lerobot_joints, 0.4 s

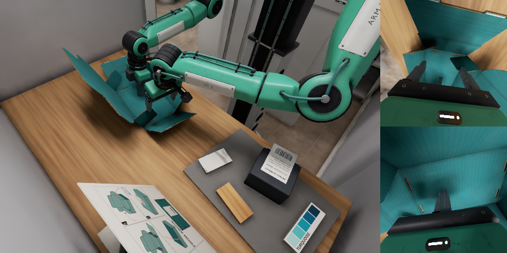R joints -11 2 -2 97 6 -80 8, 403 -239 15, 10 7 -99, 11 99 8, 0. L joints 33 12 -75 87 43 -74 -28, 416 -81 94, -5 -26 -96, 99 -11 -2, 88. Torso joints 902. Base. Camera 736 354 642, -46 -42 -78, -72 69 6
{"right_j1.pos": -10.6, "right_j2.pos": 2.5, "right_j3.pos": -1.7, "right_j4.pos": 96.9, "right_j5.pos": 6.0, "right_j6.pos": -80.2, "right_j7.pos": 8.3, "right_grip.pos": 0, "left_j1.pos": 32.9, "left_j2.pos": 11.8, "left_j3.pos": -74.9, "left_j4.pos": 87.4, "left_j5.pos": 43.2, "left_j6.pos": -73.7, "left_j7.pos": -28.2, "left_grip.pos": 80, "t1.pos": 902.5, "forward.pos": 0.0, "left.pos": 0.0, "turn_left.pos": 0.0}

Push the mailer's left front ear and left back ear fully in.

{"right_j1.pos": -10.5, "right_j2.pos": 2.4, "right_j3.pos": -1.6, "right_j4.pos": 95.1, "right_j5.pos": 6.1, "right_j6.pos": -78.8, "right_j7.pos": 8.1, "right_grip.pos": 0, "left_j1.pos": 32.8, "left_j2.pos": 11.1, "left_j3.pos": -75.0, "left_j4.pos": 85.0, "left_j5.pos": 44.0, "left_j6.pos": -72.9, "left_j7.pos": -29.4, "left_grip.pos": 81, "t1.pos": 900.7, "forward.pos": -0.1, "left.pos": 0.1, "turn_left.pos": 0.0}
